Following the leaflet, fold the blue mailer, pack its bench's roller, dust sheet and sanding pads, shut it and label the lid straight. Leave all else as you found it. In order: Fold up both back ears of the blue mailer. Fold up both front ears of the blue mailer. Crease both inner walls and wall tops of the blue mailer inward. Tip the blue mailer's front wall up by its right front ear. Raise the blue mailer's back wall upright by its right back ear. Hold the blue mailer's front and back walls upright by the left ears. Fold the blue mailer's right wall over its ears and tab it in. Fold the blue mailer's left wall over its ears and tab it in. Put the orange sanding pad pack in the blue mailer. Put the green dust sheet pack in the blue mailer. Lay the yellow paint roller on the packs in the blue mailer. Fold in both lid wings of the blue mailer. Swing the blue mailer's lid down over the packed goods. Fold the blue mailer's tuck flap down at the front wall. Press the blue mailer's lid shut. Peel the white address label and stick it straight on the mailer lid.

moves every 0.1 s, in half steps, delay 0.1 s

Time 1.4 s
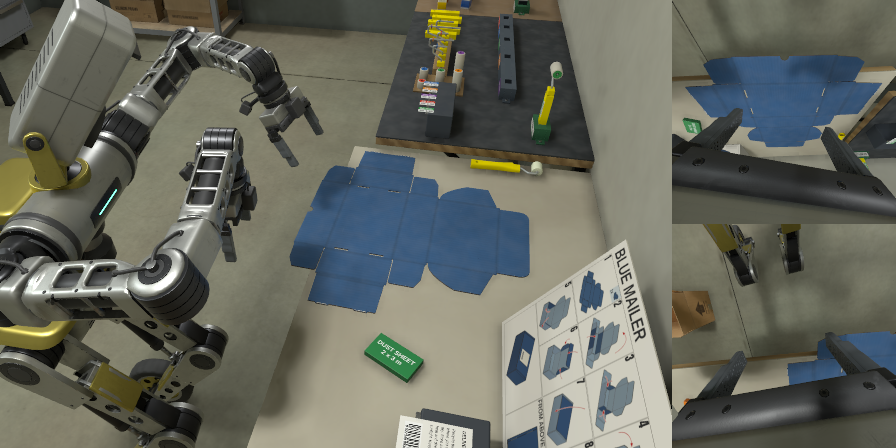C541 R449680447500600500512500599110e441635376 L485669511549586489548484586110e409634570

L598444477524546440500
L592436471532550435500
L584430465538554432500
L575426457545556429500
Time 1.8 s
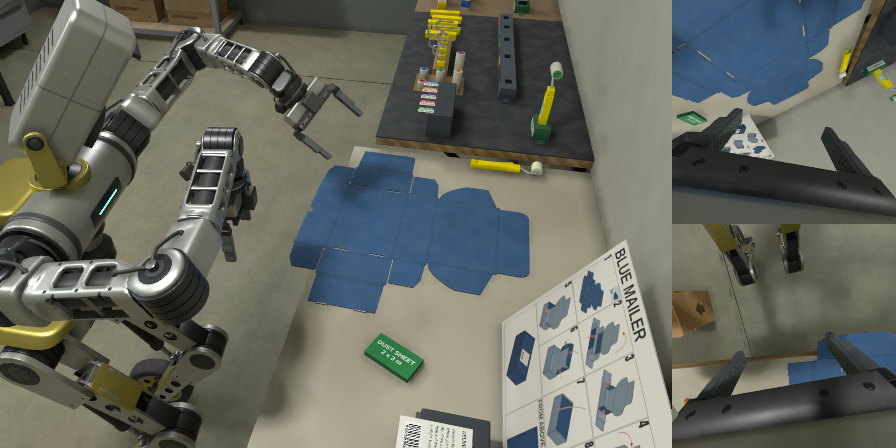C541 R449680447500600500512500599110e441635376 L506657505578559480558443558110e413634568

L560424451551556425500
L544422442556556424500
L528426433563556421500
L511436428569556417500
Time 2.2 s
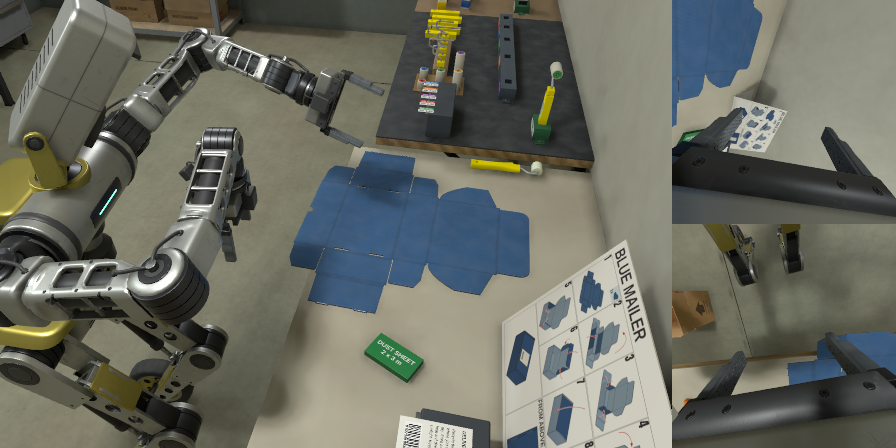C541 R449680447500600500512500599110e441635376 L518640494589523460527404505110e417634566

L493446423574554413500
L476460420576554410500
L464478420580554407500
L456500427582554406500
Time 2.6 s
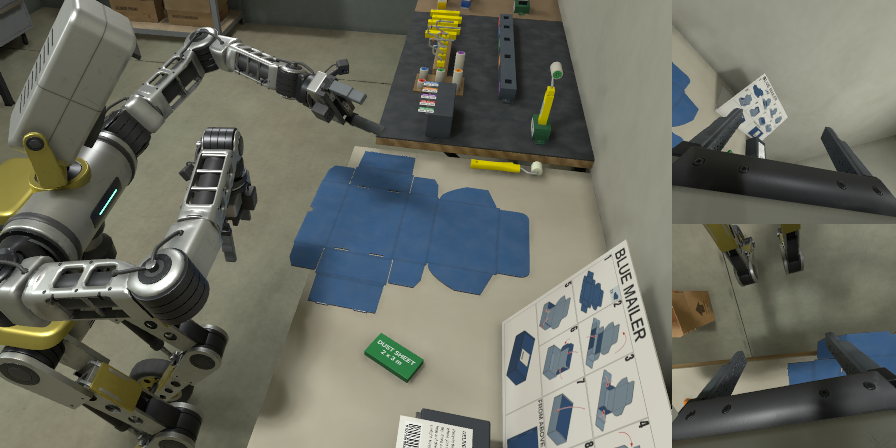C541 R449680447500600500512500599110e441635376 L516630476572499430455424454110e421632563

L449520435583554405500
L449542448582556406500
L453560465580556410500e521490479
L459574484579558416500
